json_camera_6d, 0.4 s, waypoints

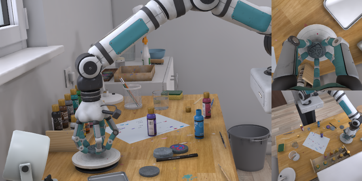R -124 171 1247, 6 97 24, -100 5 4, 56, tips 0 -37 146, 34 -11 145, 21 28 145, -21 28 145, -34 -11 145. Camera 1268, -6 -97 -24
{"arm": {"position": [-0.124, 0.171, 1.247], "rotation": [-0.025, 0.241, -0.970, -0.998, 0.055, 0.039], "gripper": 0.056, "thumb": [0.000, -0.037, 0.146], "index": [0.034, -0.011, 0.145], "middle": [0.021, 0.028, 0.145], "ring": [-0.021, 0.028, 0.145], "little": [-0.034, -0.011, 0.145]}}

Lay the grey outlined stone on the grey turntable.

{"arm": {"position": [-0.123, 0.188, 1.251], "rotation": [-0.025, 0.240, -0.970, -0.998, 0.052, 0.038], "gripper": 0.041, "thumb": [0.000, -0.035, 0.146], "index": [0.031, -0.010, 0.145], "middle": [0.019, 0.026, 0.145], "ring": [-0.019, 0.026, 0.145], "little": [-0.031, -0.011, 0.145]}}
